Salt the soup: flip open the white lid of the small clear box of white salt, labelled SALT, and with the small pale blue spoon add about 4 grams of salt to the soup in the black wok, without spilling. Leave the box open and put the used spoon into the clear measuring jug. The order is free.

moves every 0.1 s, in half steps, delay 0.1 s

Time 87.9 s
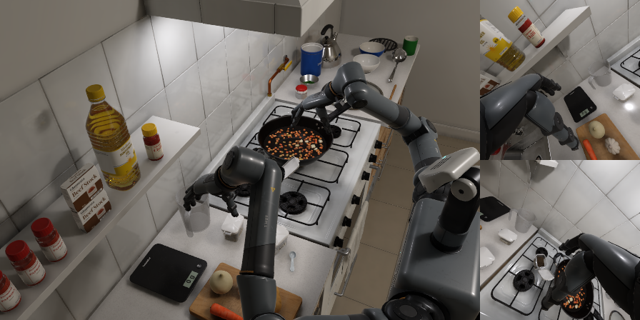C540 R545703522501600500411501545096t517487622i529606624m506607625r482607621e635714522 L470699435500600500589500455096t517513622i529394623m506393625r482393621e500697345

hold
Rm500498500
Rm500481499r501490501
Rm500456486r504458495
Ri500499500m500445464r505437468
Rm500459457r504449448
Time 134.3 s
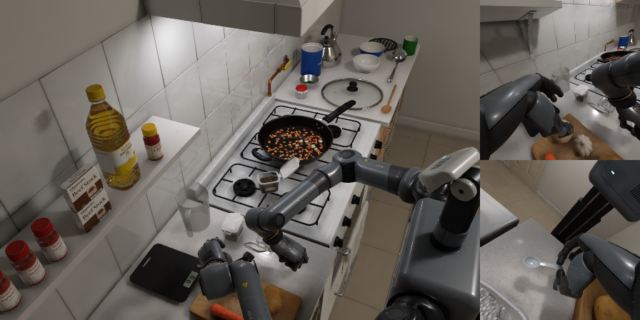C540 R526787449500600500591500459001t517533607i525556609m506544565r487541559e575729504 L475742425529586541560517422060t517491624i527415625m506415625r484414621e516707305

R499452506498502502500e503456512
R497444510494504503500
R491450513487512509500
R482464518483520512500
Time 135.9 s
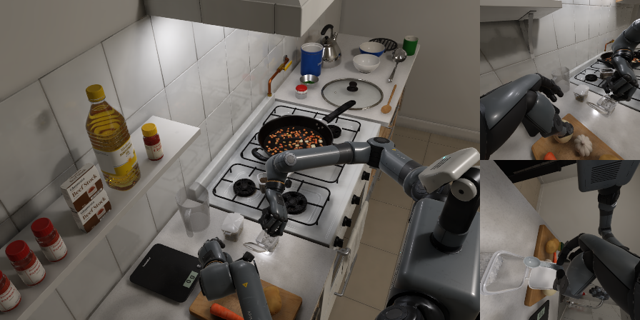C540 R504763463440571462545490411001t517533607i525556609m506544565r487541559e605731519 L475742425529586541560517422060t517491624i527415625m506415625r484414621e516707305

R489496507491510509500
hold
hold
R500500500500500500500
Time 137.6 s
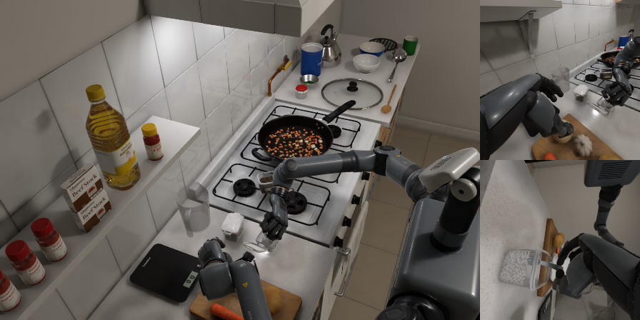C540 R505776470434563459540484410001t518532607i525556609m506544569r487541562e611738518 L475742425529586541560517422060t517491624i527415625m506415625r484414621e516706305

R507516509504500496500
R503512506509500493500
R498508500514500485500
R491504493521500478500
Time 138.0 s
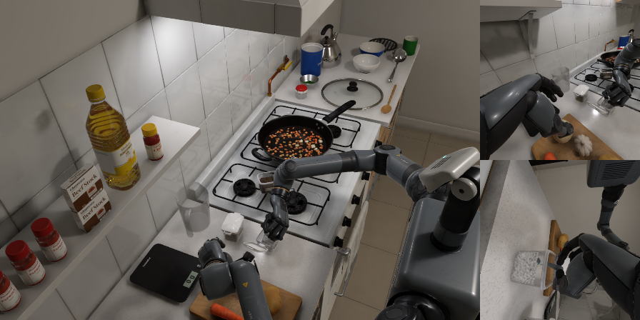C540 R506779472436566461540485409001t518532607i525556609m506544569r487541562e611738518 L475742425529586541560517422060t517491624i527415625m506415625r484414621e516707305

R487500491523500474500
R487498489523500472500
R487500491523500470500
R487500491521500470500
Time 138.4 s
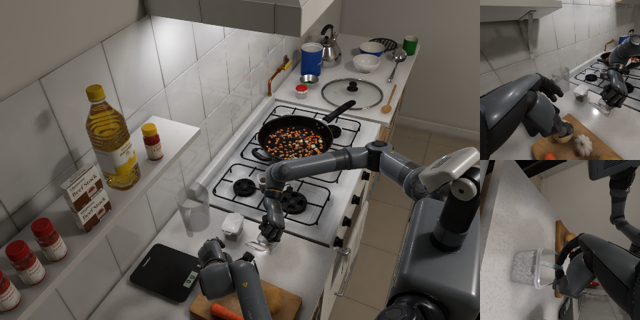C540 R504781470452584475538494408001t518532607i525556609m506544569r487541562e599731517 L475742425529586541560517422060t517491624i527415625m506415625r484414621e516707305

R487496493517500470500
R487494494515502469500e440476479
R487492494514504467500e442470478
R488488497512506467500e445476474
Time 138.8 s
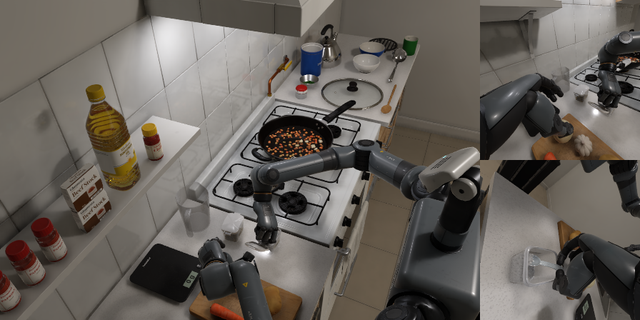C540 R502780470470594486537497407001t518532607i525556609m506544569r487541562e590728514 L475742425529586541560517422060t517491624i527415625m506415625r484414621e516707305

R488484503509512469500
R489482509507518475500
R489480513504524480500
R488478517502530482500
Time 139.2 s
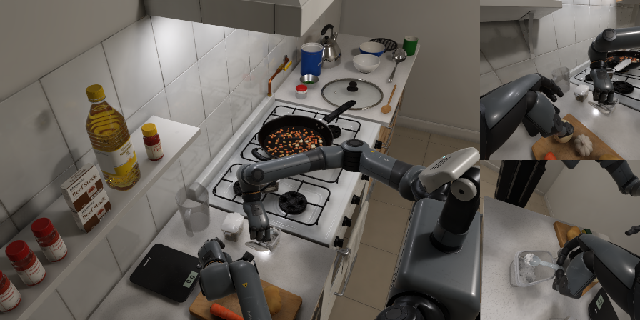C540 R500778471492600494528497404001t518532607i525556609m506544569r487541562e580723509 L475742425529586541560517422060t517491624i527415625m506415625r484414621e516707305

R490478519500532484500
R490478519500532486500
R490480517502530486500
R493484513501524490500
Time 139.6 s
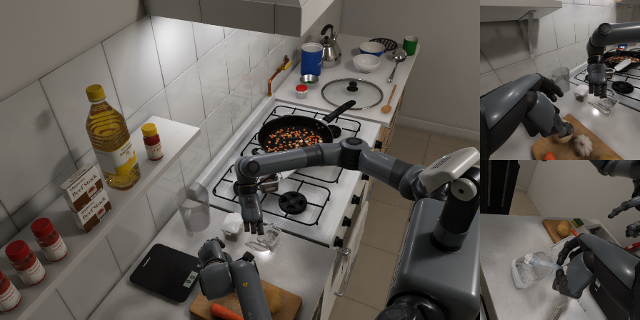C540 R498773475503600496504495400001t518532607i525556609m506544569r487541562e579721509 L475742425529586541560517422060t517491624i527415625m506415625r484414621e516707305

R495490508501514494500
R498494504
hold
hold
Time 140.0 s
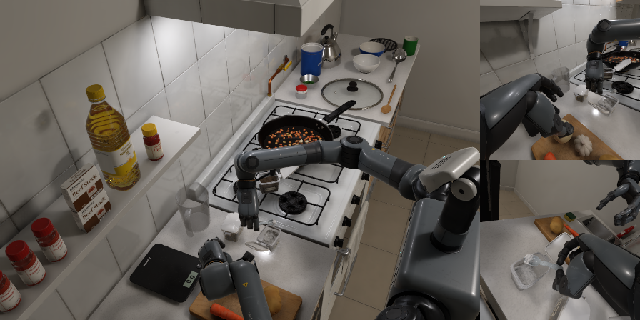C540 R497770477509600496492496400001t518532607i525556609m506544569r487541562e579720509 L475742425529586541560517422060t517491624i527415625m506415625r484414621e516707305

hold
hold
R508484517500510496500
R516466536501520490500
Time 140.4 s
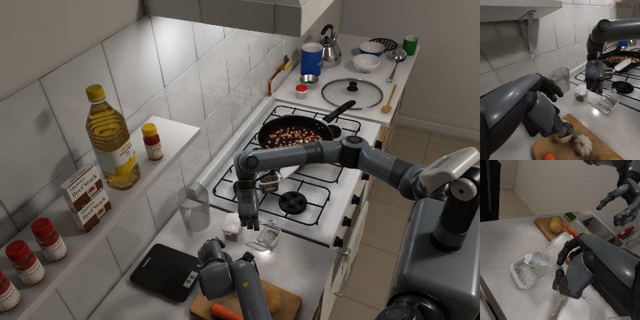C540 R497770477508600496492496400001t518532607i525556609m506544569r487541562e579720509 L475742425529586541560517422060t517491624i527415625m506415625r484414621e516707305

R526448557501528488500t500503500e533468526
R535438570502534486500e545460531
R537444581499536488500e551466532 Le500500500
R539454587499536492500e555472528
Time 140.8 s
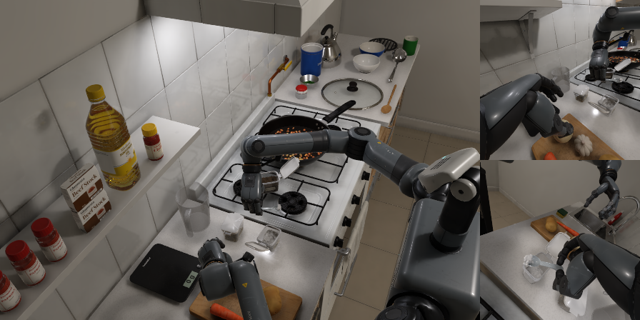C540 R502760488516599494472499404001t517532608i525556609m506544569r487541562e586713514 L475742425529586541560517422060t517491624i527415625m506415625r484414621e516707305

R538466593500538496500
R540472595500538498500
R542472597500536498500
R542474597500536500500
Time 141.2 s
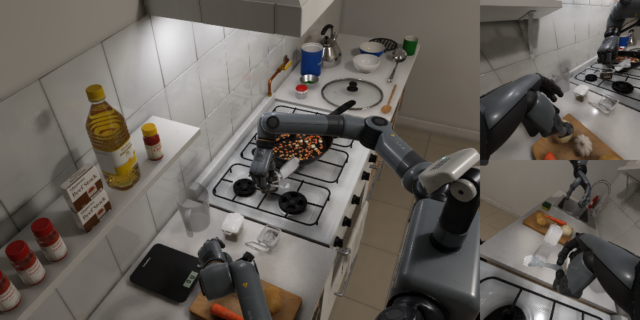C540 R510752508517598489446500416001t517532608i525556609m506544569r487541562e599708520 L475742425529586541560517422060t517491624i527415625m506415625r484414621e516707305

R540474597500536500500e551482510
R540476597500536500500e544478507
R538486597502534498500
R535496598504532498500
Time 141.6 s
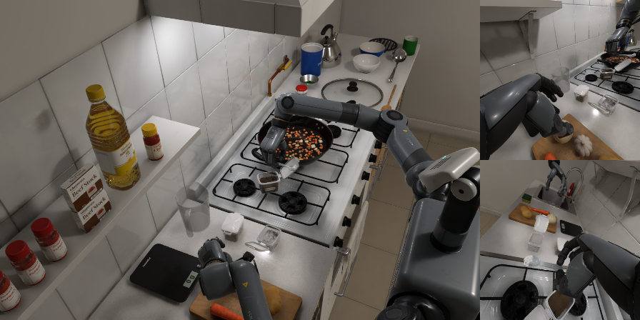C540 R519746529513598485425500434001t517532608i525556609m506544569r487541562e611705522 L475742425529586541560517422060t517491624i527415625m506415625r484414621e516707305

R535502600506532499500
R533504600506532499500
R533506600506530499500
R533508600506530499500e494496497
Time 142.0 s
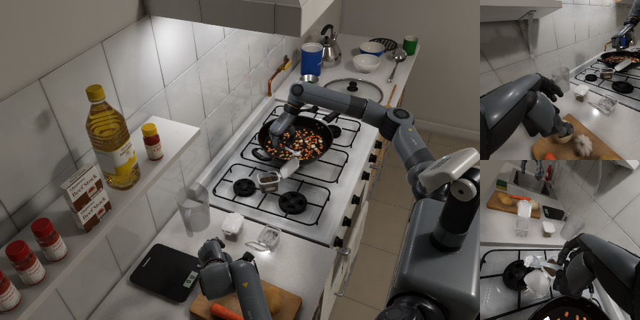C540 R527746551511598485411503455001t517532608i525556609m506544569r487541562e615704522 L475742425529586541560517422060t517491624i527415625m506415625r484414621e516707305

R533506598506530499500
R532504596510528499500
R523500581523520496500
R513492564537508492500
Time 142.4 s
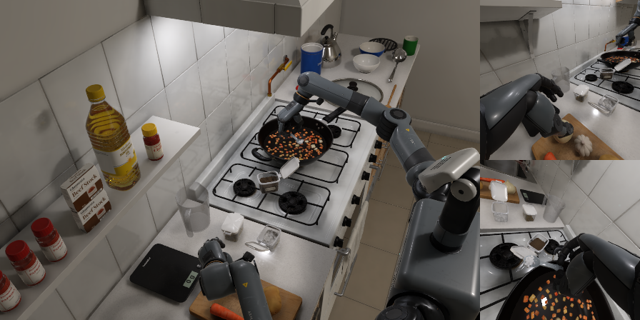C540 R534747573508599488403505476001t517532608i525556609m506544569r487541562e612704522 L475742425529586541560517422060t517491624i527415625m506415625r484414621e516707305

R503482547552498486500
R494476534560490482500
R493476527564488481500
R493480525566488481500e536482500
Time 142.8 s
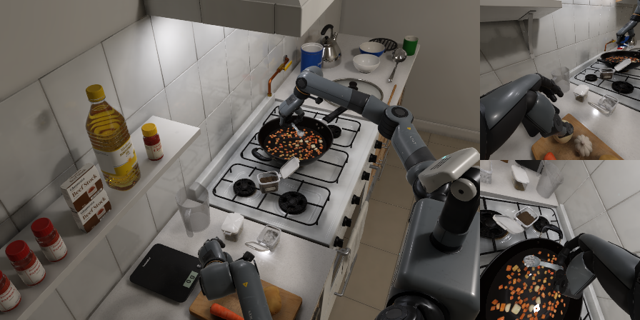C540 R536744587519594528405524482001t517532608i525556609m506544569r487541562e616701522 L475742425529586541560517422060t517491624i527415625m506415625r484414621e516707305

R496482522566488481500e538484498
R498484514566490483500
R498488504568490485500
R498490498570490488500
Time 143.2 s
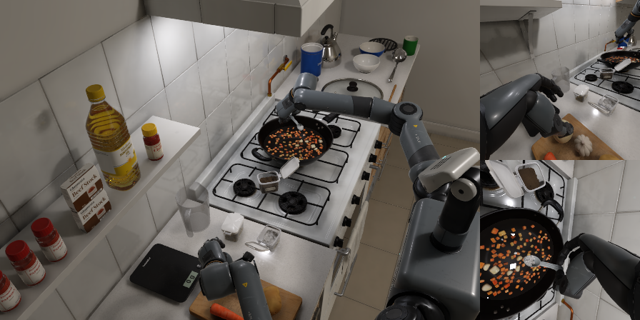C540 R536739592526566571411544492001t517532608i525556609m506544569r487541562e624699522 L475742425529586541560517422060t517491624i527415625m506415625r484414621e516707305

R499492490572490490500
R500494486572492490500
R500496486572492490500
R501496488573492492500
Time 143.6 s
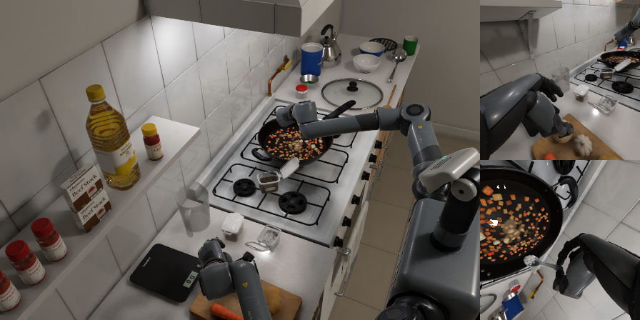C540 R535736591523519595415551511001t517532608i525556609m506544569r487541562e629702522 L475742425529586541560517422060t517491624i527415625m506415625r484414621e516707305

R501496488573492492500
R503494490571492492500
R503496492559494492500e490522503
R503498494545496495500
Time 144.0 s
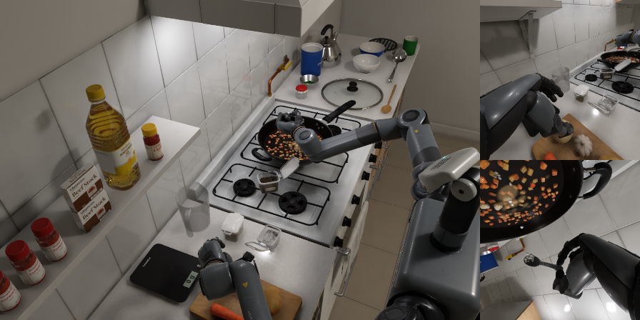C540 R535734588517473595416546528001t517532608i525556609m506544569r487541562e629707522 L475742425529586541560517422060t517491624i527415625m506415625r484414621e516707305

R500496498526498497500
hold
hold
hold
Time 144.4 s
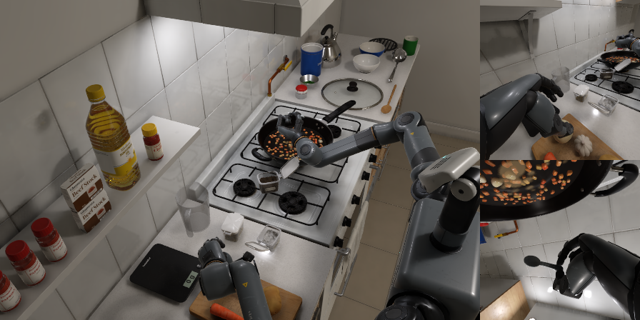C540 R535733587514453587416541536001t517532608i525556609m506544569r487541562e628709523 L475742425529586541560517422060t517491624i527415625m506415625r484414621e516707305

hold
Rt502504498
hold
R502498502
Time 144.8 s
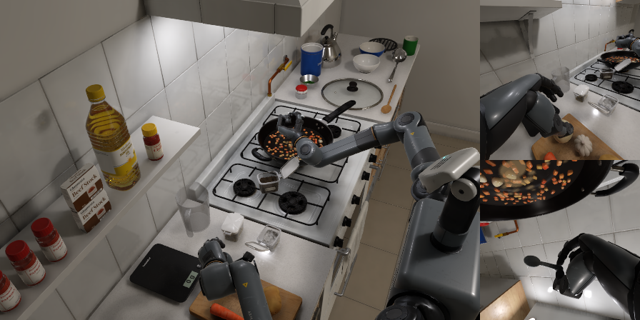C540 R535733587514453587416542536001t517532608i525556609m506544569r487541562e628709523 L475742425529586541560517422060t517491624i527415625m506415625r484414621e516707305

hold
hold
hold
hold
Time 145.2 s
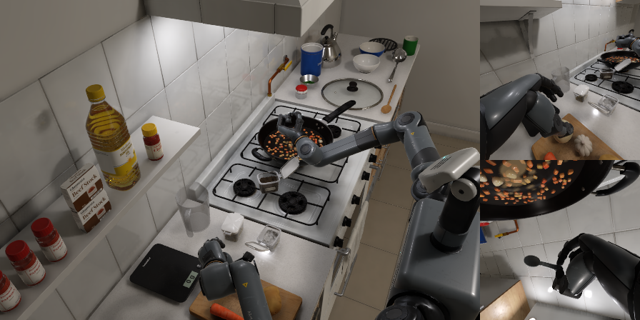C540 R535732588514453587416542536001t518532607i525556609m506544569r487541562e628709523 L475742425529586541560517422060t517491624i527415625m506415625r484414621e516707305

hold
hold
R498498500480502502500
R498498500457502503500
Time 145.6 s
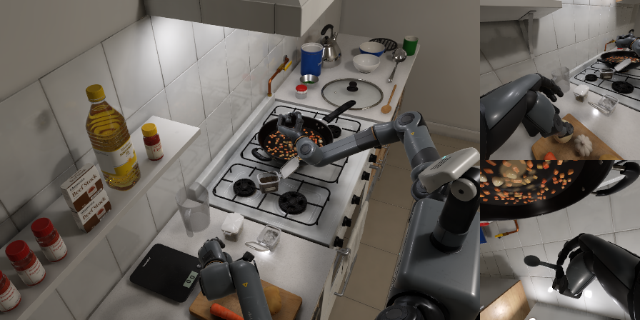C540 R535733588514455588417542535001t518532607i525556609m506544569r487541562e628708523 L475742425529586541560517422060t517491624i527415625m506415625r484414621e516707305

R498496500437502505500
R496496502423504506500
R496494504415504507500
R495498506413504507500
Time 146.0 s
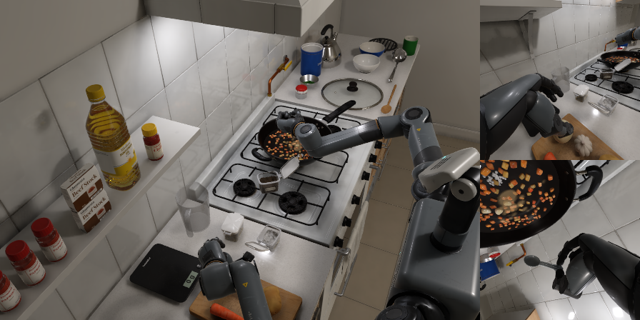C540 R535733589518502598415551514001t518532607i525556609m506544569r487541562e631701521 L475742425529586541560517422060t517491624i527415625m506415625r484414621e516707305

R495500508413504507500
R496502504413504507500
R494506481415502509500e460482500
R491510453416500511500
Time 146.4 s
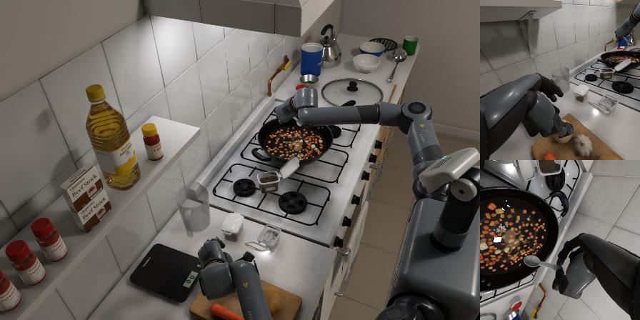C540 R534735589520555581413548488001t518532607i525556609m506544569r487541562e627698521 L475742425529586541560517422060t517491624i527415625m506415625r484414621e516707305

R490512426418498513500
R490516410420498513500
R490520404424496514500t500504499
R490520404432492513500t500505498m500500499r500500499
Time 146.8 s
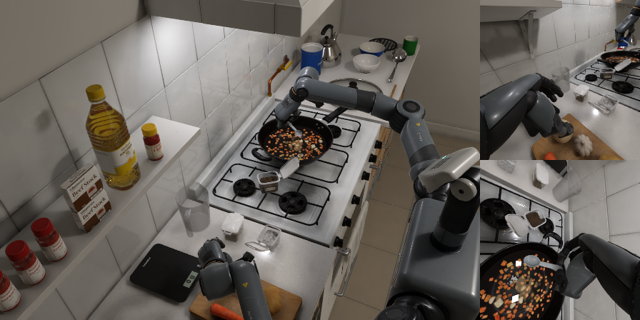C540 R531738574512593535410525464001t518532607i525556609m506544569r487541562e621696521 L475742425529586541560517422060t517491624i527415625m506415625r484414621e516706305

R491516402453478511500
R487512396475466511500
R486508392489456511500e512498499
R486506392497452512500
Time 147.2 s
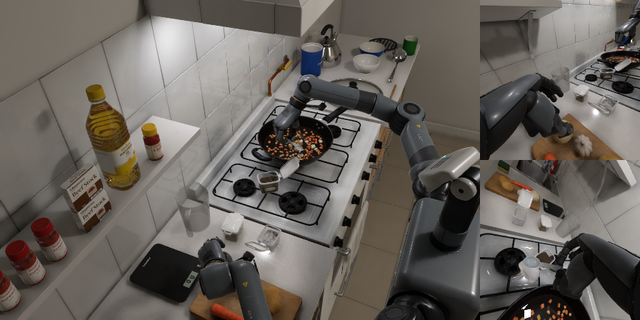C540 R528741551500600501416501445001t517533607i525556609m506544568r487541561e623699522 L475742425529586541560517422060t517491624i527415625m506415625r484414621e516707305

R486506392498450514500
R485508394498448514500t501506498i499494497m500500498r500500499
R485508396500448514500
R485508398500450514500t501508497i499493496m500501498r500501498
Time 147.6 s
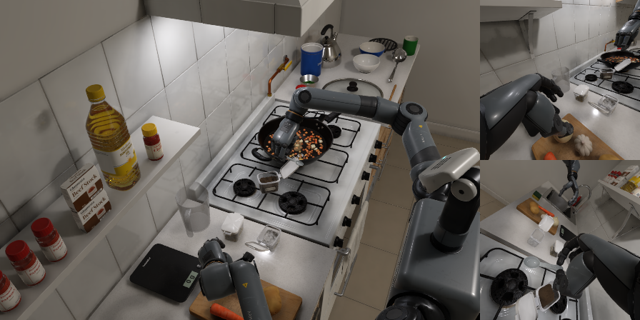C540 R524742527489599498443492418001t517533607i525556609m506544568r487541560e623699522 L475742425529586541560517422060t517491624i527415625m506415625r484414621e516707305

R483510402500454516500e480510502
R476516407498458522500t501509496i499491495m500501498r500501498e478512502
R471524418497462528500e480520502
R468532428495466532500e482530502
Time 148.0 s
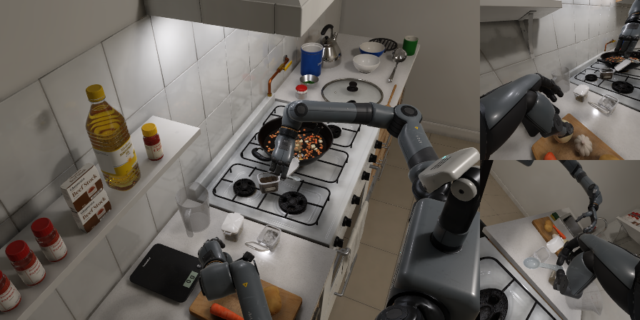C540 R519744506478597492477487404001t516533607i525556609m506545565r487542558e619702522 L475742425529586541560517422060t517491624i527415625m506415625r484414621e516707305

R465536432494468534500e478532502
R463538434494470534500e476534499
R463536432494470534500
R461536431494470534500
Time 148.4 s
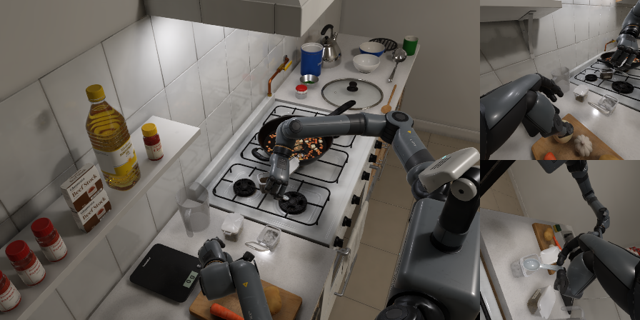C540 R511752490458589481505481402000t516533607i525555609m506545564r486543558e614708523 L475742425529586541560517422060t517491624i527415625m506415625r484414621e516707305

R461538431494470534500
R463536436494470534500
R470530446495476530500e465538488
R478522461496482522500
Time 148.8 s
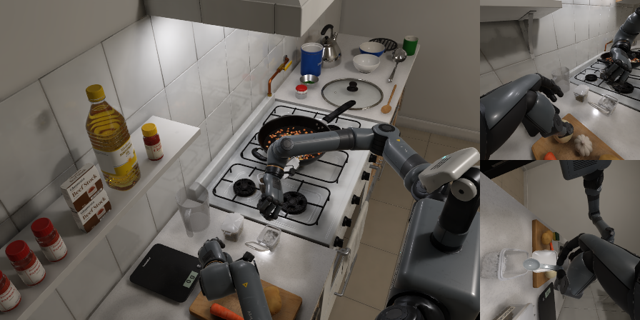C540 R501760473442573464535482408000t516533607i525555609m506545564r486543558e604721520 L475742425529586541560517422060t517491624i527415625m506415625r484414621e516707305

R488512479499490512500
hold
hold
hold
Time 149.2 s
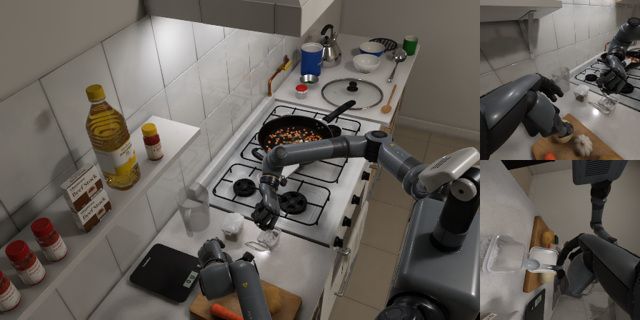C540 R498762468439568459542484411000t516533607i525555609m506545564r486543558e602723519 L475742425529586541560517422060t517491624i527415625m506415625r484414621e516707305

hold
R504498502496508502500
R508502505494514503500
R511516509493512505500
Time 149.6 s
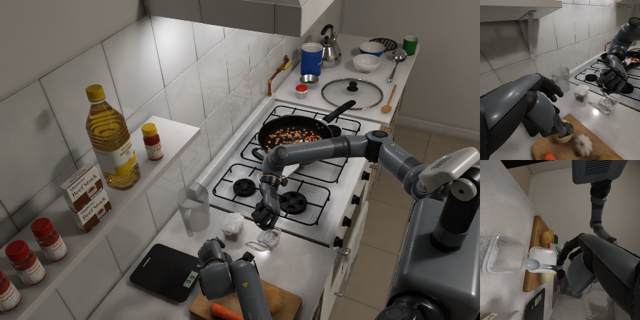C540 R499762469438567460540483410000t516533607i525555609m506545564r486543558e603723520 L475742425529586541560517422060t517491624i527415625m506415625r484414621e516707305

R511534511493508507500
R511546511493506507500
R509548511495504508500
R507538509497504506500e512514499
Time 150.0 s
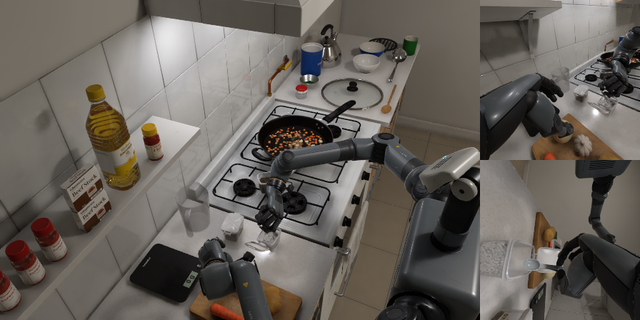C540 R501769471431561461534480408000t516533607i525555609m506545564r486543558e610729520 L475742425529586541560517422060t517491624i527415625m506415625r484414621e516707305

R507528509
R507520511
R505518509
R505516509
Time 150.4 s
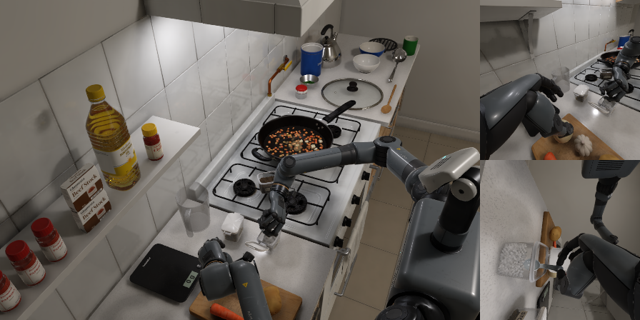C540 R502775473429559462533480408000t516533607i525555609m506545564r486543558e611731520 L475742425529586541560517422060t517491624i527415625m506415625r484414621e516707305

R505514509502500498500
R505514509
R505514509504500496500
R500510504511500489500
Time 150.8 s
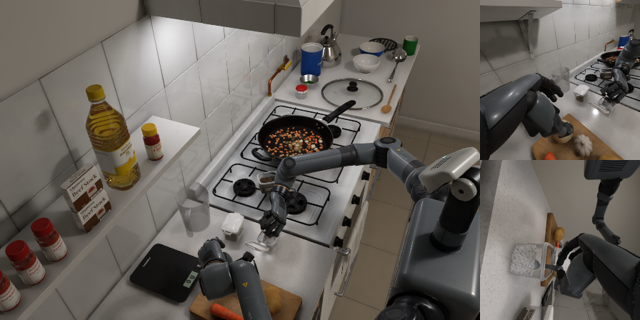C540 R503778475430561462533481408000t516533607i525555609m506545564r486543558e612731520 L475742425529586541560517422060t517491624i527415625m506415625r484414621e516707305

R494504497520500482500
R489502491522500478500
R487498489523500476500e458466497
R487498489523500474500e454464495
